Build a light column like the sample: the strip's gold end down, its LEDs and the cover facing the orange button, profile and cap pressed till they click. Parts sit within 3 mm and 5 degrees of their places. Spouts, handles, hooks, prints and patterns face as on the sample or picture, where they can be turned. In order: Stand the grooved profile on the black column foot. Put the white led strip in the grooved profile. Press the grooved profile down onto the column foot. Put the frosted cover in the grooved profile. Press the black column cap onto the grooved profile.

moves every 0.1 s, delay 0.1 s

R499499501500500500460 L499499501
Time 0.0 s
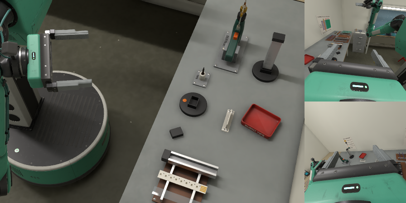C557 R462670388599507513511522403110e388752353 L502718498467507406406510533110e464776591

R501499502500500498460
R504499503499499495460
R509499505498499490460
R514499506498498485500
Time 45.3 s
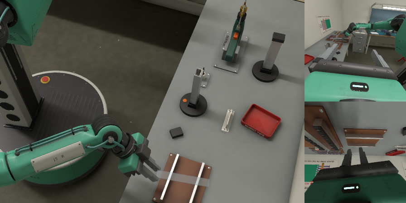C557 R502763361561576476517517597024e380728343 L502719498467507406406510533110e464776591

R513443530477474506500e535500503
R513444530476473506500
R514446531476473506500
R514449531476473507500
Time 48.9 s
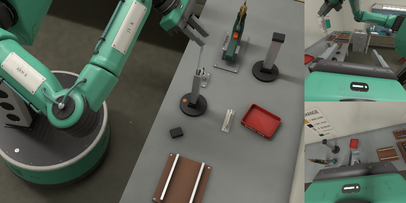C557 R534699429572563472462501407024e450698370 L502719498467507406406510533110e464776591

R499503512
R499505513
R500506511499500500500
R499506507
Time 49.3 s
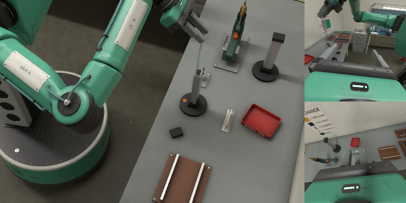C557 R534702434572563471462501407024e453698373 L502719498467507406406510533110e464776591

R499505504
R499504502
R499503501
hold
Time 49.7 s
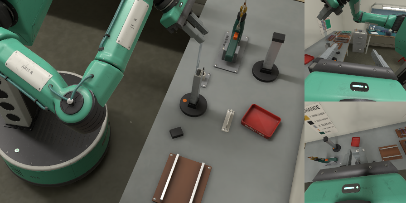C557 R535703435572563471462500407024e454699374 L502719498467507406406510533110e464776591

hold
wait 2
R499499499
R499500499
R499502500
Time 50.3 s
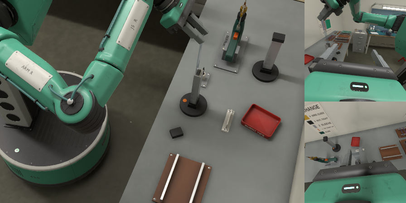C557 R535704435572563471462500407024e453699373 L502719498467507406406510533110e464776591

R499503500
R499504500
R499503500
R499503500
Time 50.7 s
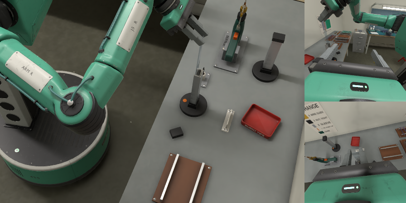C557 R535706435572563471462500407024e453700373 L502719498467507406406510533110e464776591

R499504500
R499504500
R499503500
hold
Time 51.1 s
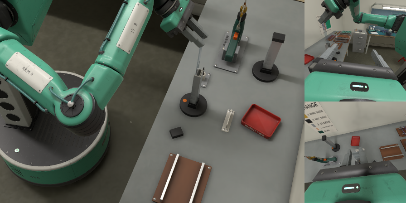C557 R535708435572563471462500407024e453701373 L502719498467507406406510533110e464776591

hold
hold
R498502500
R498506500
R499512500
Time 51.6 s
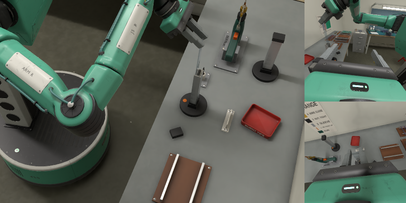C557 R535709435572563471462501407024e453702373 L502719498467507406406510533110e464776591

R499518500
R498523500e498510498
R498526500e497512497
R499527500e497513497
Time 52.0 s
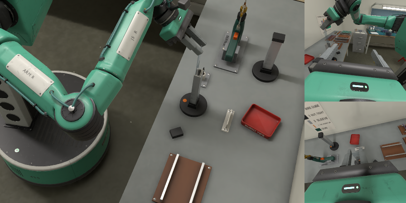C557 R535717435572563471462500407024e452705372 L502719498467507406406510533110e464777591

R499528501
R498529501
R498528501
R499526500
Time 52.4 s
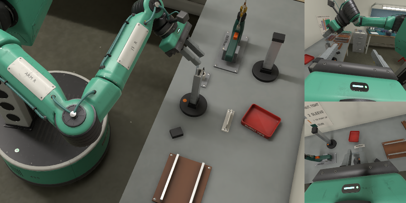C557 R535729435572563471462500407024e451711371 L502719498467507406406510533110e464777591

R499523500
R498519500
R498514500
R498509500
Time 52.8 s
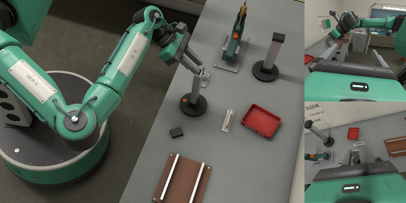C557 R535739435572563471462500407024e450716370 L502719498467507406406510533110e464777591

R499504500
R499501500
hold
hold
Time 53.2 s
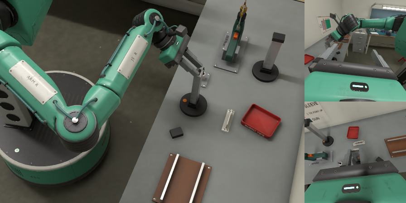C557 R535741435572563471462500407024e450717370 L502719498467507406406510533110e464777591

hold
R498499500500500500540
R498499500500500500540
R498499500500500500540
R499498500500500500521
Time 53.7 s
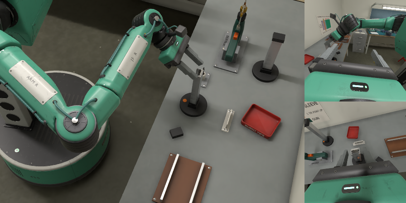C557 R534741435572563471462500407065e449717370 L502719498467507406406510533110e464777591

hold
hold
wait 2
R498498501
R496494502
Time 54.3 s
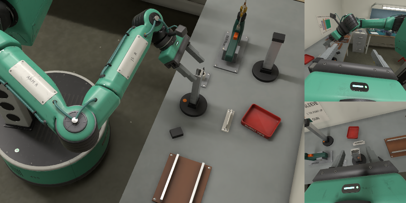C557 R534740435572563471462500407068e449717370 L502719498467507406406510533110e464777591

R490491502501501501500
R482490501502503501500
R473495498503507502500
R465503493505512504500
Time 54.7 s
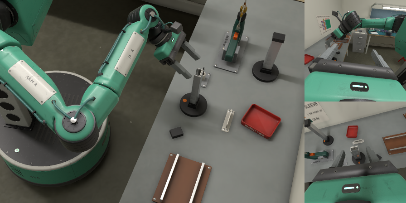C557 R528737435569565469458502409068e449716370 L502719498467507406406510533110e464777591

R460515487506518507500
R459527481508524509500e493507494
R465537476509528509500e493500494
R475543472508532509500e496492495
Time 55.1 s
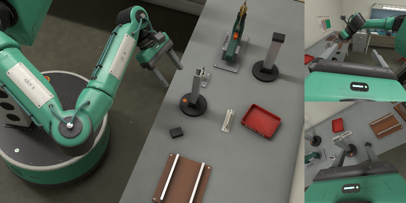C557 R512748428550576459431506427068e446718367 L502718498467507406406510533110e464776591

R487546473506531509500e502488500
R499546474504528508500e505486502
R506541476503523505500e507492506
R509534479502517504500e504503504
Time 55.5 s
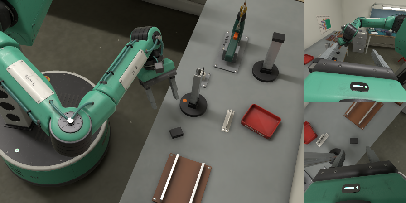C557 R511767417523583449408502461068e447713367 L502719498467507406406510533110e464776591

R507525486501510502500e503509504
R504516491
R501507495500501500500
hold
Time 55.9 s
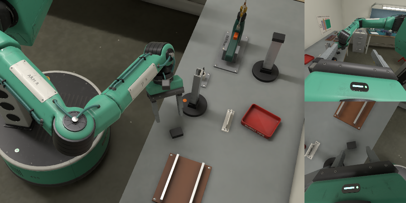C557 R513775412517584448405500469068e447716368 L502719498467507406406510533110e464777591

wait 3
R500499500
hold
R500499501
hold
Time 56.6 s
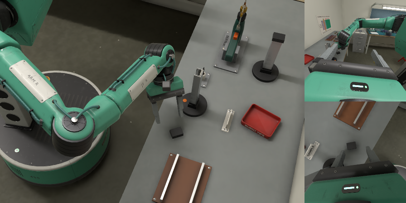C557 R513775412516584448405500469068e447716368 L502719498467507406406510533110e464777591

hold
hold
R500502498
R502506496
R504512494
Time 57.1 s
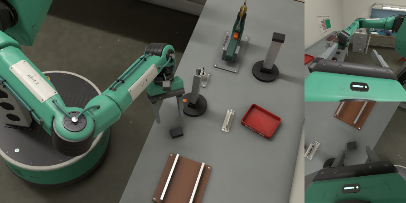C557 R514776412516584448405500469068e447717368 L502719498467507406406510533110e464777591

R506516492
R507518490500499500500
R507518489
R505516491
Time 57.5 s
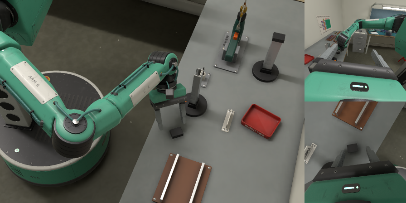C557 R516782409516584448405500469068e447719368 L502719498467507406406510533110e464777591

R503512493
R502507496
R500503498
hold
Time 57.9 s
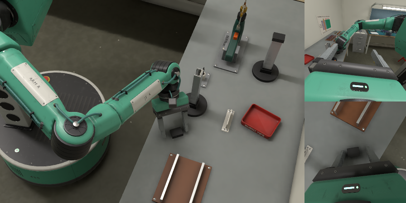C557 R518788405517584448405500469068e446721368 L502719498467507406406510533110e464777591

R499499500
hold
hold
R499499500500500500460
R499499500500500500460
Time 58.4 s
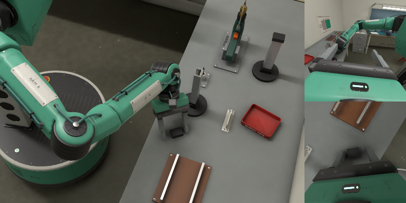C557 R518788405517584448405500469064e446721368 L502719498467507406406510533110e464777591

R499499500500500500460
R499499501500500499460
R499499501500500499490
R499499500500500500490
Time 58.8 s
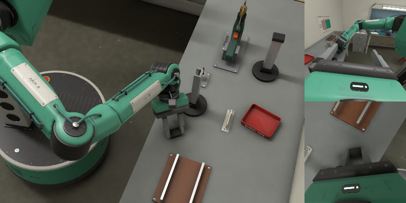C557 R518788405517584448405500469037e446721368 L502719498467507406406510533110e464777591

R499499500500500500490
R500499500500500500500
hold
hold
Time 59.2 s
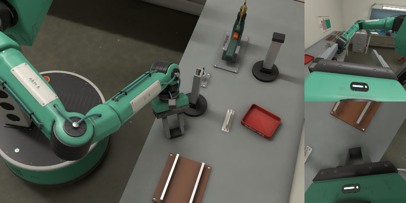C557 R518788405517584448405500469037e446721368 L502719498467507406406510533110e464777591

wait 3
R499495501
R498489501
R496480504500498500500
R493472508501494501500
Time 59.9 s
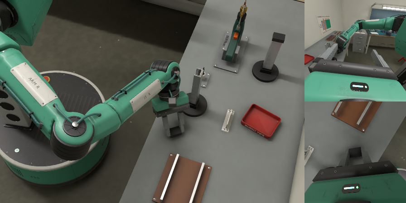C557 R518784406518584449405500468037e445720367 L502719498467507406406510533110e464777591

R489462515501490501500
R485455521502485501500e495478492
R486451527502480501500e496475493
R490449532502477501500e500475498
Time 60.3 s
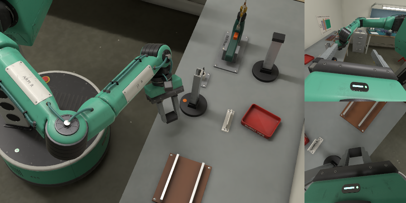C557 R513769412525585454412500452037e444714364 L502719498467507406406510533110e464777591

R499449534501475501500e504476502
R508449535501474500500e507475506 Le500499499
R519452534500474499500
R527455531499475498500
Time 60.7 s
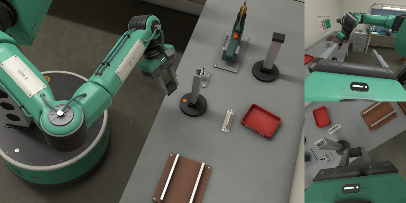C557 R514748426539586467435500424037e444703364 L502719498467507406406510533110e464776591

R529465526499478498500
R526475520500483498500
R518486513500489498500
R511493507500494498500
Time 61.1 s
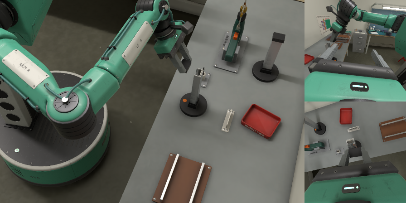C557 R527735437549585479461500408037e450696370 L502719498467507406406510533110e464776591

R504498502
R500499501500499500500
R499499500
R499499500
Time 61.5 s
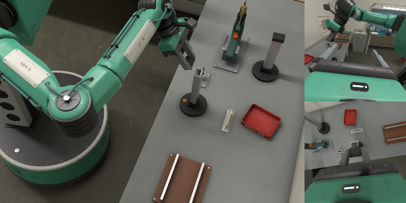C557 R528734437550584480463500407037e450696370 L502719498467507406406510533110e464776591

hold
R501500499
R505501498
R509503497
R513504496
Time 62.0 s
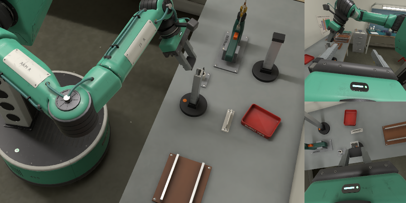C557 R530735437550584480463500407037e451697371 L502719498467507406406510533110e464776591

R514505495
R513506495
R509507497500499499500
R505506499
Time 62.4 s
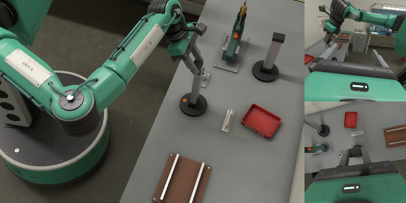C557 R535737435550584480463500407037e452698371 L502719498467507406406510533110e464776591

R501504499
R499502500
hold
hold
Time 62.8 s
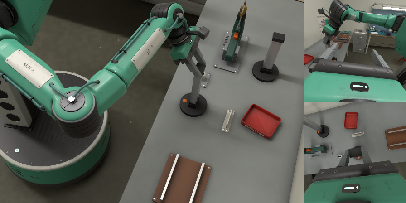C557 R536740434551584480463500407037e452699371 L502719498467507406406510533110e464776591

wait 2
R500499501
R500500501
R499502501
R499504500
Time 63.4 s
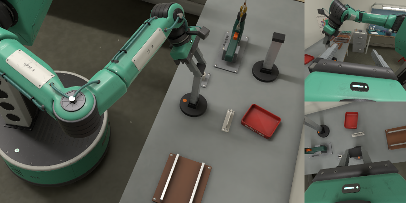C557 R536740435551584480463500407037e452699372 L502719498467507406406510533110e464776591

R499505500
R499505500
R499505500
R499506501
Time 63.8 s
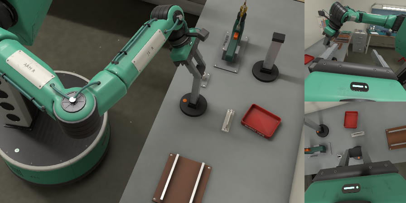C557 R536742435551584480463500407037e452700372 L502718498467507406406510533110e464776591

R499508501
R499506501
R499508501
R499511501500500501500
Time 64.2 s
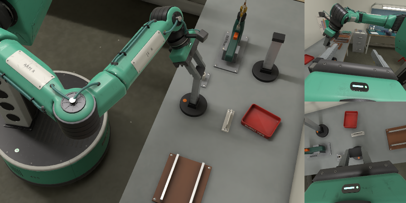C557 R536743435552583480463500407037e452701372 L502718498467507406406510533110e464776591

R499512501
R499514501
R499516501
R499519501
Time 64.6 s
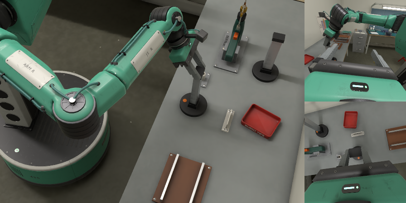C557 R536743434552583479463500407037e452701372 L502718498467507406406510533110e464776591

R499521501
R501500500500500500500
R500501500501500502500
hold
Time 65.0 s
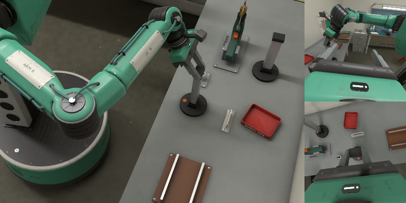C557 R537743434551583479463500407037e452701372 L503719498467507406406510533110e464777591

R498501501
hold
hold
hold
R499499501501499502500
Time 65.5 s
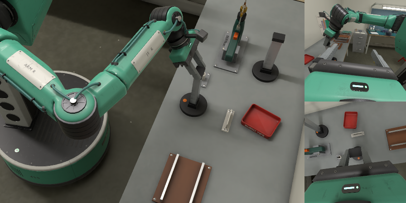C557 R537743434552583479463500407037e452701372 L502718498467507406406510533110e464776591

R499498501
R499496501
R498495501501500501500
hold
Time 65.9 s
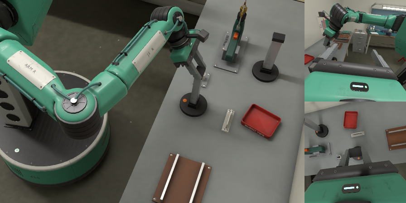C557 R537743434551584480463500407037e452701372 L502719498467507406406510533110e464776591

R498499500500500500500
R499499500
hold
hold
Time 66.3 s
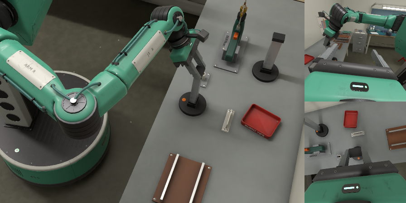C557 R537743435551584480464500407037e452701372 L502719498467507406406510533110e464776591

hold
hold
R499499500500500500532
hold
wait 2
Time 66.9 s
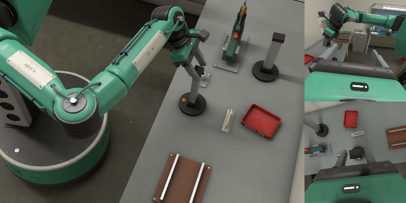C557 R537743435550584480464500407069e452701372 L502719498467507406406510533110e464776591

hold
hold
R498498501
R497495501
R495491501
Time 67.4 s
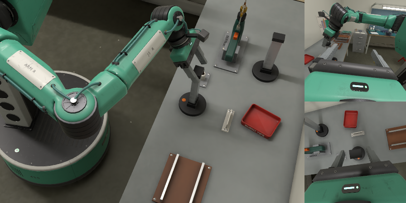C557 R536742435550584480464500407069e452701372 L502719498467507406406510533110e464776591

R488487500
R480484498
R468485495
R459488491
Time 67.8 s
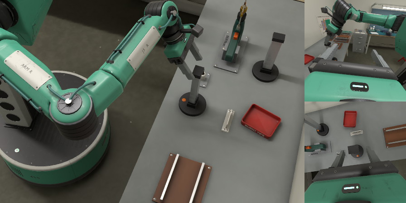C557 R529736434551584480464500407069e448698368 L502719498467507406406510533110e464776591

R456493489
R459497488
R468500491
R478500494
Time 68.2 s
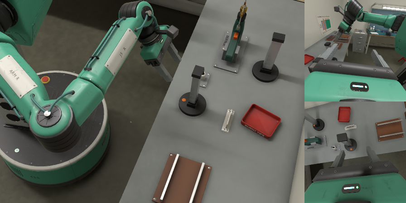C557 R512735430551584480464500407069e439698360 L502719498467507406406510533110e464776591

R489500498
hold
hold
hold
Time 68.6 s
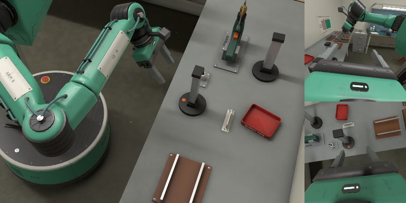C557 R510735429551584480464500407069e437698359 L502719498467507406406510533110e464776591

hold
hold
hold
hold
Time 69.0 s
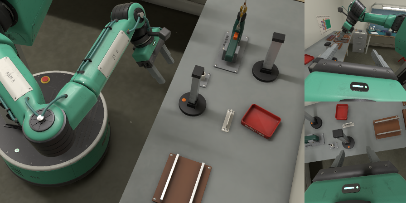C557 R510735429551584480464500407069e437698359 L502719498467507406406510533110e464776591

hold
hold
hold
hold
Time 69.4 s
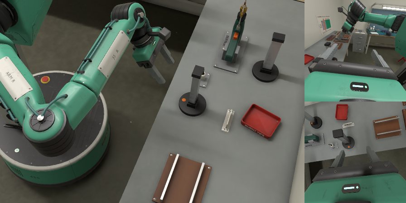C557 R510735429551584480464500407069e437698359 L502719498467507406406510533110e464776591

done
